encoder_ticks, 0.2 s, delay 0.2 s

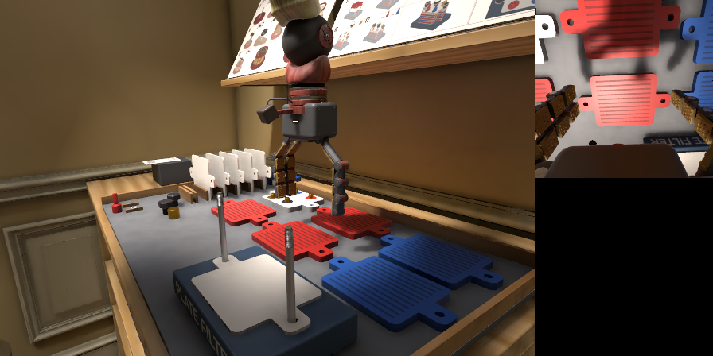R joints -16 50 25 78 -1 27 8, 631 172 70, -1 -1 -100, 16 -99 1, 132. Torso joints 426. Camera 350 -313 252, 37 90 -23, 92 -39 -4
1867,2612,2334,2938,2041,2361,2134,132,426

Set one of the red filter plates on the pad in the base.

1867,2619,2336,2934,2049,2350,2125,132,426
